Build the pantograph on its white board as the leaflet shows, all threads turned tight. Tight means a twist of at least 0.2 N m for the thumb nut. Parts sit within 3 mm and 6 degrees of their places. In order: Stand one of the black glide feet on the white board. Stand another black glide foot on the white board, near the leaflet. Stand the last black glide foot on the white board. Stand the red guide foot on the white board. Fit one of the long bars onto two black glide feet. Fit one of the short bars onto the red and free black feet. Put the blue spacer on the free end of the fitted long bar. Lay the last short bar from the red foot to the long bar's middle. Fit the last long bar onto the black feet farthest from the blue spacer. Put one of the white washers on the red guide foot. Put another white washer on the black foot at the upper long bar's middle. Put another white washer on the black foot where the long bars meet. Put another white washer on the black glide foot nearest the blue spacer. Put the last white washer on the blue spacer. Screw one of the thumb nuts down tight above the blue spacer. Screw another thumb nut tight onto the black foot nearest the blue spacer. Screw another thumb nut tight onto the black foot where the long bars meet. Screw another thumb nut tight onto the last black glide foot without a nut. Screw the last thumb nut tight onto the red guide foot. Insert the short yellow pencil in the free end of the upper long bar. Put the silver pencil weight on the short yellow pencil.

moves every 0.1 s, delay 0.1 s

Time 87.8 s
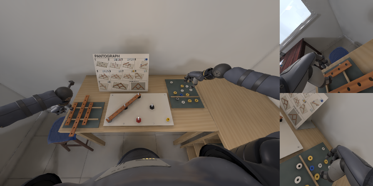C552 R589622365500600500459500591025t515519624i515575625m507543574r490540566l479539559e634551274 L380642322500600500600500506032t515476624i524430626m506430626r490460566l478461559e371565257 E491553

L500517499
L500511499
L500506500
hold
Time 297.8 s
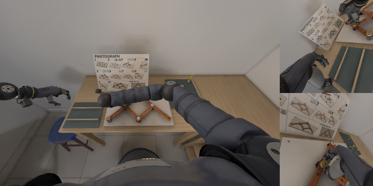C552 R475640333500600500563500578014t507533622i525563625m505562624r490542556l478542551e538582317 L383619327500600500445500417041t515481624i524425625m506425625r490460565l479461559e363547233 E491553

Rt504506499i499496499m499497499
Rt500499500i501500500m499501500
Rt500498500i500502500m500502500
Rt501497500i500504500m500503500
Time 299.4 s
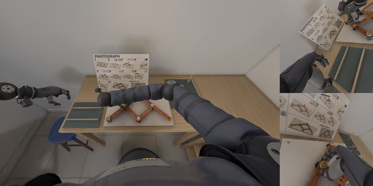C552 R475636333500600500562500578031t515524624i524570625m506570625r490541565l478540557e539580319 L383619327500600500444500417041t515481624i524425625m506425625r490460565l479461559e363547233 E491553

R530478513500490500500e537478515
R542486518500485500500m500501500l500500501e551482512
R548495521500483500500e562484507
R551500522500482500500l500499501e565484501
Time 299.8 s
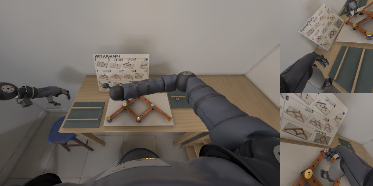C552 R492630341500600501545499589038t515520624i524573625m506574625r490540566l478540559e560571324 L383619327500600500444500417041t515481624i524425625m506425625r490460565l479461559e363547233 E491553

R550501522500482500500e565484495
R550502522500482500500e563484489
R550501522500482500500e562484483
R550501522500483500500e558485478
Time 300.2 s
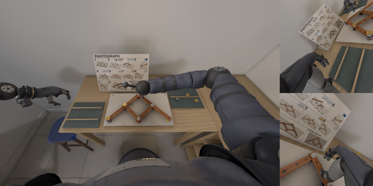C552 R514630351500600501518499598038t515520624i524573625m506574625r490540566l478539560e589564319 L383619327500600500445500417041t515481624i524425625m506425625r490460565l479461559e364547233 E491553

R551502522500483500500e555486473
R551501522500482500500e550486470
R550501522500482500500e544487469
R549501522500482500500e537487470
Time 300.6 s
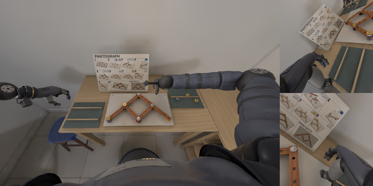C552 R537631361500600500491500600038t515520624i524573625m506574625r490540566l478539560e610558307 L383619327500600500444500417041t515481624i524425625m506425625r490460565l479461559e363547233 E491553

R550502522500482500500e529488473
R550502522500482500500
R549502522500482501500
R544501520500484501500
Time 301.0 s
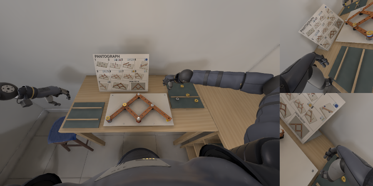C552 R559632371500600500465500594038t515520624i524573625m506574625r490540566l478539560e621553296 L383619327500600500444500417041t515481624i524425625m506425625r490460565l479461559e363547233 E491553

R540500518500485500500
R538500517500486499500
R537501517501487499500
R537502517501486500500
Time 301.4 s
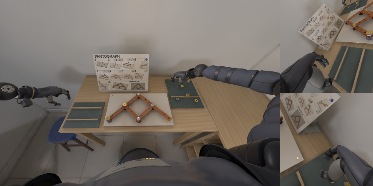C552 R576633379500600500446500584038t515520624i524573625m506574625r490540566l478539560e623553294 L383619327500600500444500417041t515481624i524425625m506425625r490460565l479461559e363547233 E491553

R541505518500485500500e496522502
R543509519500483500500
R533515514500487500500
R518517509501493500500
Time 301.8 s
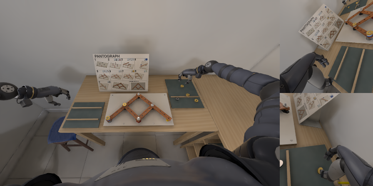C552 R593636386499600500429500571038t515520624i524573625m506574625r490540566l478539560e619562297 L383619327500600500445500417041t515481624i524425625m506425625r490460565l479461559e363547233 E491553

R508514503501497500500
R502508501
R500504500
R501503500500500499500
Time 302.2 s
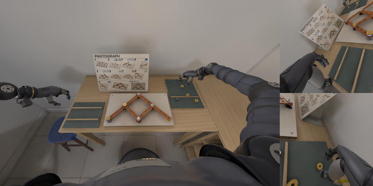C552 R595641387499600500427499569038t515520624i524573625m506574625r490540566l478539560e617565299 L383619327500600500445500417041t515481624i524425625m506425625r490460565l479461559e363547233 E491553

hold
hold
hold
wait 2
R499510500
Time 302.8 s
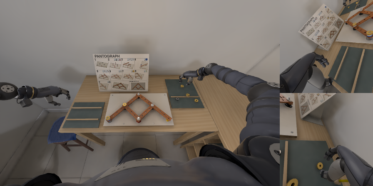C552 R595641387500600500427500569038t515520624i524573625m506574625r490540566l478539560e617565299 L383619327500600500444500417041t515481624i524425625m506425625r490460565l479461559e363547233 E491553

R499519500
R499521500499500500500
R500517500
R499511500
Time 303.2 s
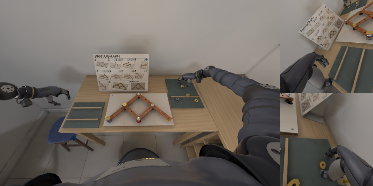C552 R595649387500600499427500569038t515520624i524573625m506574625r490540566l478539560e613570301 L383619327500600500444500417041t515481624i524425625m506425625r490460565l479461559e363547233 E491553

R500506500
R500502500
hold
Rt500504500i500497500m500496500
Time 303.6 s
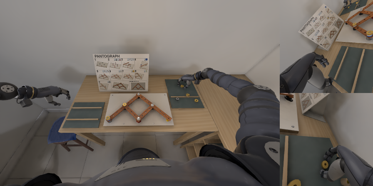C552 R595651387500600500427500569038t515520624i524573625m506574625r490540566l478539560e613571301 L383619327500600500444500417041t515481624i524425625m506425625r490460565l479461559e363547233 E491553

Rt500512500i500489500m500488500
Ri500489500m500488500
Rt500505500i500495500m500499500
Rt501505498i499500499m500499498l501500499
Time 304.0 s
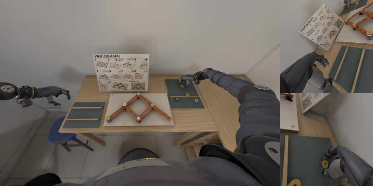C552 R595651387500600500427500569021t515528625i524564625m506565626r490540566l478539560e613571301 L383619327500600500445500417041t515481624i524425625m506425625r490460565l479461559e363547233 E491553

Rt502515495i499497498m500494496r500500497l501500497
Rt502518494i499493498m499491497
Rt501516495i499492498m499492497r500500497
Rt501516495i499489497m499490497r500500497l501501497
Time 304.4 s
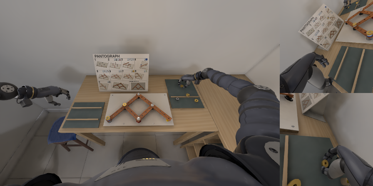C552 R595651387500600500427500569018t516532623i524566625m506565625r490540563l479539557e613571301 L383619327500600500445500417041t515481624i524425625m506425625r490460565l479461559e363547233 E491553

Rt501517495
Rt501518494i498489497m500490497r500500497
Rt501520493i498489497m500490496r500501497l500500498
Rt501521493l500500498
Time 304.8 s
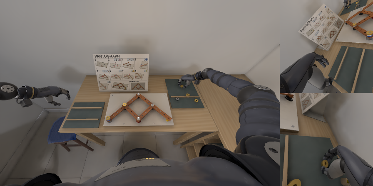C552 R595651387500600500427500569018t515531624i523565625m506564625r490540560l479540554e613571301 L383619327500600500445500417041t515481624i524425625m506425625r490460565l479461559e363547233 E491553

Ri499488497m500489496r500501497l500500498
Rt502522492l500501498
R500498500t502523492i498488496r500501498
R500493500
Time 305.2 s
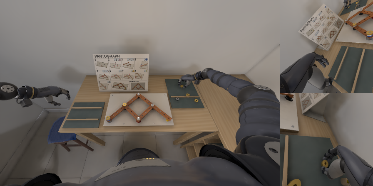C552 R595651387500600500427500569018t515531624i524564625m506564625r490541557l479541552e613571301 L383619327500600500445500417041t515481624i524425625m506425625r490460565l479461559e363547233 E491553

R499484499500499500500t502524491i498487496m500488495r499502499l500501499
R498473499e510482496
R490466497500497500500t503525491i498487496e511478496
R475464492500492500500t503526490e511479494
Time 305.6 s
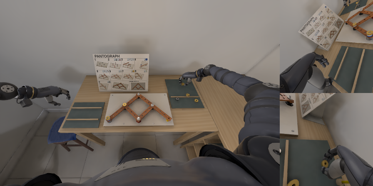C552 R593641387500600500426500567017t514531624i524564625m506564625r490542556l478542551e616565299 L383619327500600500444500417041t515481624i524425625m506425625r490460565l479461559e363547233 E491553

R462471488500487500500e506485498
R453483486500485500500e500492503
R449493486500483501500e495497506
R448497485499483501500
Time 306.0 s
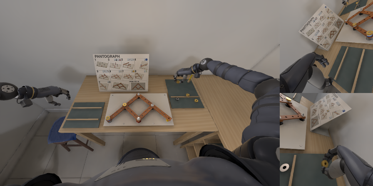C552 R574632381500600500413500549017t514531624i524564625m506564625r490542556l478542551e617560300 L383619327500600500444500417041t515481624i524425625m506425625r490460565l479461559e363547233 E491553

R448497485499483500500
R448497484500483500500
R447497484500483500500e484501515
R447497485500483500500e481499517
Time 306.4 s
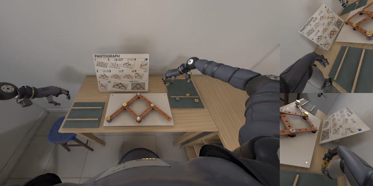C552 R550631374500600500403501524017t514531624i524564625m506564625r490542556l478542551e611561306 L383619327500600500445500417041t515481624i524425625m506425625r490460565l479461559e363547233 E491553

R448497485500483501500e479501517
R448498484500483501500e477503517
R448498484500483500500e473504518
R448497485500483500500e470504518
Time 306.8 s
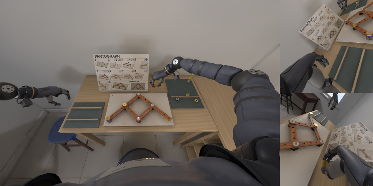C552 R527630367500600500400500498017t514531624i524564625m506564625r490542556l478542551e601562313 L383619327500600500445500417041t515481624i524425625m506425625r490460565l479461559e363547233 E491553

R448497485500483501500e467504518
R449498485500483500500e464504517
R456499487500486500500e466501515
R468501490500490500500
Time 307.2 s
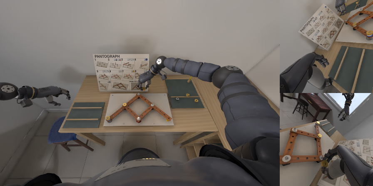C552 R505629360500600500404500473017t514531624i524564625m506564625r490542556l478542551e586563321 L383620327500600500445500417041t515481624i524425625m506425625r490460565l479461559e364547233 E491553

R482502494500494500500
R492503497500497501500
R498503499500499501500
R499503500
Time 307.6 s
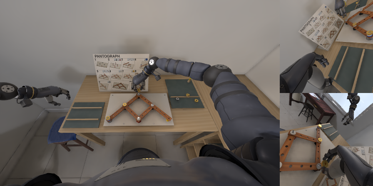C552 R500630359500600500406500467017t514531624i524564625m506564625r490542556l478542551e581564322 L383619327500600500444500417041t515481624i524425625m506425625r490460565l479461559e363547233 E491553

hold
hold
hold
hold
hold
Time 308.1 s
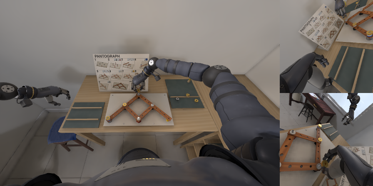C552 R499631359500600500405500467017t514531624i524564625m506564625r490542556l478542551e581564322 L383619327500600500445500417041t515481624i524425625m506425625r490460565l479461559e363547233 E491553

hold
R501506499
R501512499
R501512500
R500508500500498500500
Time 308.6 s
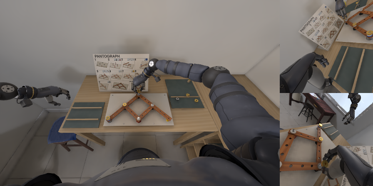C552 R500634358500600500405500467017t514531624i524564625m506564625r490542556l478542551e580566322 L383619327500600500445500417041t515481624i524425625m506425625r490460565l479461559e363547233 E491553

R500506500500492500500
R500504500500485500500t504525491i498486495
R500502500500482499500
R500501500500482500500
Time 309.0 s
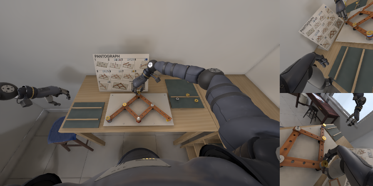C552 R500637359500600500412500453017t515531624i524564625m506563625r490542556l478542551e574569323 L383619327500600500445500417041t515481624i524425625m506425625r490460565l479461559e363547233 E491553

R500501500500482500500
R500501500500482500500e478498504
R500501500500482500500
R500501500500483500500
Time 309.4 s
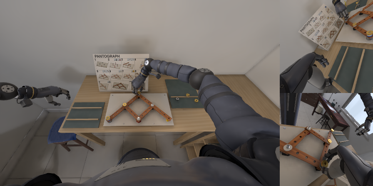C552 R500637359500600500428500430017t515531624i524564625m506563625r490542556l478542551e565569324 L383619327500600500444500417041t515481624i524425625m506425625r490460565l479461559e363547233 E491553

R499501500500490499500
hold
hold
hold
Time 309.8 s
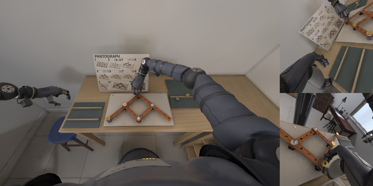C552 R500638359501600500438500422017t515531624i524564625m506563625r490542556l478542551e561569324 L383620327500600500445500417041t515481624i524425625m506425625r490460565l479461559e364547233 E491553

R501501500
R500503500
R500504500
R500503500500503500500
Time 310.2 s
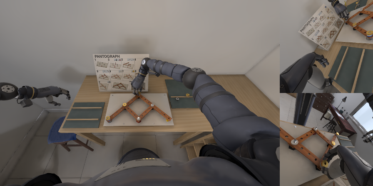C552 R500639359501600500437500422017t515531624i524564625m506563625r490542556l478542551e561570324 L383620327500600500444500417041t515481624i524425625m506425625r490460565l479461559e363547233 E491553

R501502500501522500500
R502502499501542500500e552498493
R502502499500551501500
R501502499500551501500e546489490
